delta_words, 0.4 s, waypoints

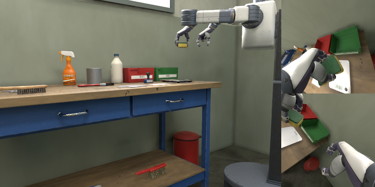R 514 -183 1895, -1 100 0, -83 -1 55, 54, tips 15 12 124, 24 82 125, 7 82 125, -10 40 66, -22 39 59. L 316 -168 1758, 0 100 -1, 93 0 -38, 48, tips 16 -11 125, 21 -75 126, 4 -74 125, -13 -71 122, -28 -71 109. Base. Camera 1009, 0 11 99, 100 1 0

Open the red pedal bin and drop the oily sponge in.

R left 2 near 1 tipaway 0 open 1t499500501i500500500m500500500r500500500l500500500 L left 2 near 1 tipaway 0 close 15t498494500i500502500m501502499r500501500l500501500 B455386538
